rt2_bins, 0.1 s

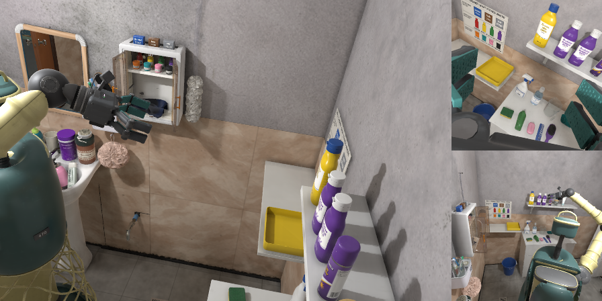R 623 125 1657, 64 67 -38, 72 -69 0, 112. Base. Camera 1189 -438 2110, -42 72 -55, 82 56 11

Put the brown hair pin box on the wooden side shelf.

0 128 128 128 128 128 128 0 128 128 129
